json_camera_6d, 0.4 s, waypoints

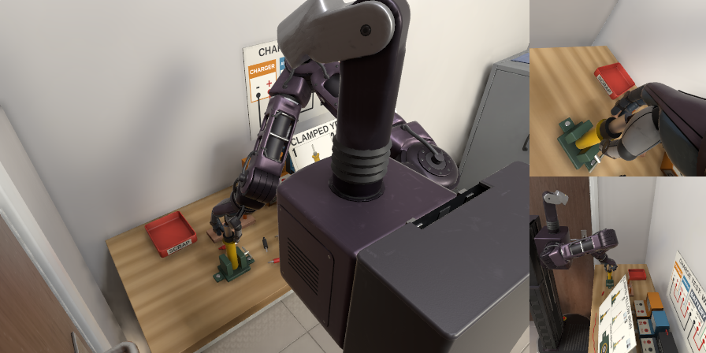R -86 136 806, 5 82 57, -81 -30 51, 36, tips 13 15 104, 20 64 105, 5 64 105, -8 34 55, -18 33 50. Base. Camera 697, -6 -81 -58
{"arm": {"position": [-0.086, 0.136, 0.806], "rotation": [-0.591, 0.484, -0.645, -0.805, -0.303, 0.510], "gripper": 0.036, "thumb": [0.013, 0.015, 0.104], "index": [0.020, 0.064, 0.105], "middle": [0.005, 0.064, 0.105], "ring": [-0.008, 0.034, 0.055], "little": [-0.018, 0.033, 0.050]}, "base": [0.000, 0.000, 0.000]}

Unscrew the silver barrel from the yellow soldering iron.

{"arm": {"position": [-0.086, 0.137, 0.805], "rotation": [-0.997, 0.072, -0.006, -0.046, -0.575, 0.817], "gripper": 0.037, "thumb": [0.013, 0.014, 0.104], "index": [0.020, 0.064, 0.105], "middle": [0.005, 0.064, 0.105], "ring": [-0.008, 0.034, 0.055], "little": [-0.018, 0.033, 0.050]}, "base": [0.000, 0.000, 0.000]}
